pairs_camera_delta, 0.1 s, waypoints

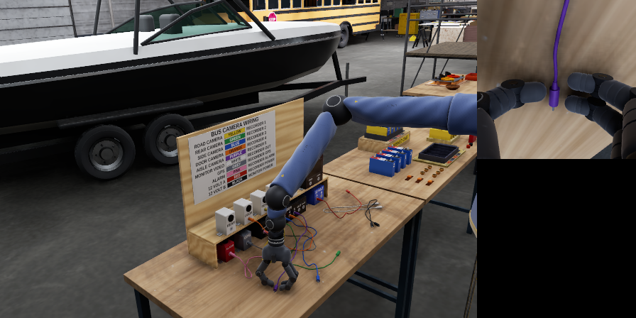R 148 488 1553, 4 98 21, 95 3 -32, 23, tips 0 -23 158, 15 22 160, -15 21 160. Base. Camera 1012, -5 -94 -35

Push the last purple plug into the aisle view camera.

position x=+0 y=+4 z=+2 rotation rx=+0.1 ry=+0.3 rz=+0.1 grip=+1 thumb thumb_x=+0 thumb_y=+0 thumb_z=+1 index index_x=+0 index_y=+1 index_z=+0 middle middle_x=+0 middle_y=+1 middle_z=+0 | base forward=+0 left=+0 turn_left=+0.0
